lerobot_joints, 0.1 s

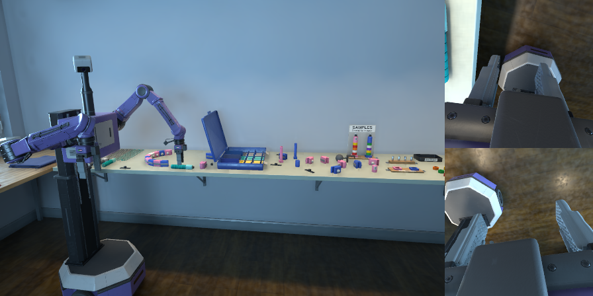R joints 103 102 96 117 43 139 142, 348 -482 251, 0 0 -100, 0 -100 0, 94. L joints 138 4 6 102 -1 -44 27, 508 229 95, 1 0 -100, 9 -100 0, 49. Torso joints 688. Base. Camera 1146 -1605 641, -19 95 -23, 98 18 -3
{"right_j1.pos": 103.4, "right_j2.pos": 102.5, "right_j3.pos": 96.2, "right_j4.pos": 116.7, "right_j5.pos": 43.0, "right_j6.pos": 139.1, "right_j7.pos": 141.8, "right_grip.pos": 100, "left_j1.pos": 138.2, "left_j2.pos": 4.4, "left_j3.pos": 5.9, "left_j4.pos": 101.5, "left_j5.pos": -0.6, "left_j6.pos": -43.5, "left_j7.pos": 27.4, "left_grip.pos": 53, "t1.pos": 687.7, "forward.pos": 0.0, "left.pos": 0.0, "turn_left.pos": 0.0}

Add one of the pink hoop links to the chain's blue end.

{"right_j1.pos": 103.3, "right_j2.pos": 102.4, "right_j3.pos": 96.2, "right_j4.pos": 116.6, "right_j5.pos": 43.0, "right_j6.pos": 139.1, "right_j7.pos": 141.8, "right_grip.pos": 100, "left_j1.pos": 138.1, "left_j2.pos": 4.4, "left_j3.pos": 5.9, "left_j4.pos": 101.3, "left_j5.pos": -0.6, "left_j6.pos": -43.6, "left_j7.pos": 27.4, "left_grip.pos": 53, "t1.pos": 687.6, "forward.pos": 20.1, "left.pos": 0.0, "turn_left.pos": 0.0}
